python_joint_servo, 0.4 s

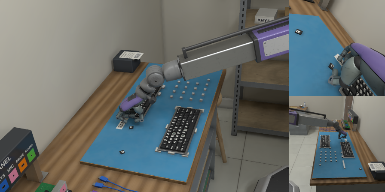R joints -3 76 245 -1 -40 3, 866 54 34, 0 0 -100, 100 2 0, 12, tips 17 26 104, 17 69 106, 6 36 86, -8 31 78, -18 32 70. Torso joints 706. Base. Camera 735 1167 872, 5 -84 -54, -100 -1 -8
arm.servo_j([-0.050, 1.335, 0.245, -0.025, -0.693, 0.047])
arm.gripper.move(0.012)
arm.move_thumb(0.017, 0.026, 0.104)
arm.move_index(0.017, 0.069, 0.106)
arm.move_middle(0.006, 0.036, 0.086)
arm.move_ring(-0.008, 0.031, 0.078)
arm.move_little(-0.018, 0.032, 0.070)
torso.move(0.706)
base.move(0.000, 0.000, 0.000)

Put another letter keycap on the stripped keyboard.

arm.servo_j([-0.053, 1.328, 0.247, -0.036, -0.684, 0.061])
arm.gripper.move(0.008)
arm.move_thumb(0.017, 0.030, 0.104)
arm.move_index(0.017, 0.065, 0.105)
arm.move_ring(-0.009, 0.031, 0.077)
